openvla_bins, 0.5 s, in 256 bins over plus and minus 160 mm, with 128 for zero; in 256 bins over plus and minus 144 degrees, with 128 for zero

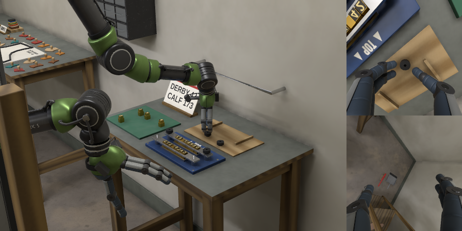R -70 182 1213, 70 68 22, 71 -61 -37, 126, tips 0 -75 146, 12 74 147, -12 74 147. L 130 38 1972, 4 91 41, 14 -41 90, 32, tips 0 25 146, 12 -24 146, -12 -24 147. Base. Camera 888, -4 -91 -41

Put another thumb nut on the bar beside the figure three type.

128 128 128 128 128 128 255 128 128 128 128 128 128 128 128 128 130 145 137 128 128 128 48 128 124 128 128 131 128 128 132 128 128 128 128
